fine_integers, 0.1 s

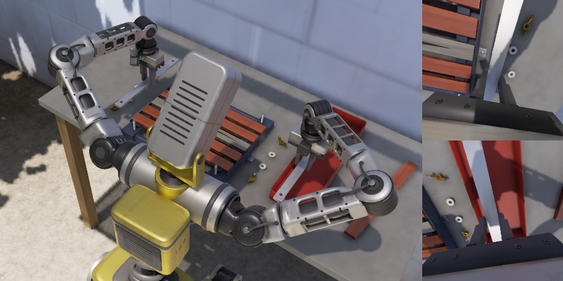R 377 -228 912, 0 0 -100, -5 -100 0, 26. L 438 387 904, 0 0 -100, 5 100 0, 26. Base. Camera -589 -440 1992, 60 33 -73, 52 -85 4
37654,-22770,91168,-31365,744,28,2555,43798,38667,90368,-800,-31385,40,2555,0,0,0

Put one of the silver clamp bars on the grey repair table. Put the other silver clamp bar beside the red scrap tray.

37537,-27503,91288,-31419,767,35,16,44097,39180,88831,-802,-31403,17,0,-5,2,-2
